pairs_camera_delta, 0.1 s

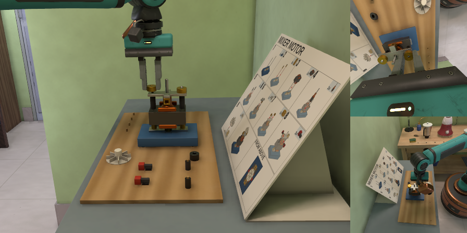R -59 -79 869, 3 94 34, -100 2 5, 22. Camera 379, -3 -94 -34

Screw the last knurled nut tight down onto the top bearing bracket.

position x=+1 y=+3 z=+1 rotation rx=+0.0 ry=+10.7 rz=+4.3 grip=-22
